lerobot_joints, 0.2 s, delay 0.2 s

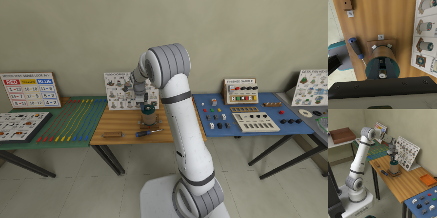R joints -16 30 97 0 53 -64, 587 153 157, -1 0 -100, 98 -18 -1, 15. Torso joints 477. Base. Camera 1 133 710, 69 -15 -71, -21 -98 0
{"j1.pos": -16.0, "j2.pos": 30.2, "j3.pos": 97.1, "j4.pos": 0.4, "j5.pos": 53.2, "j6.pos": -64.0, "grip.pos": 13, "t1.pos": 476.6, "forward.pos": 0.0, "left.pos": 0.0, "turn_left.pos": 0.0}

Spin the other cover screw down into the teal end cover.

{"j1.pos": -16.6, "j2.pos": 29.7, "j3.pos": 97.8, "j4.pos": 0.2, "j5.pos": 52.3, "j6.pos": -63.2, "grip.pos": 12, "t1.pos": 476.6, "forward.pos": 0.1, "left.pos": 0.0, "turn_left.pos": 0.0}
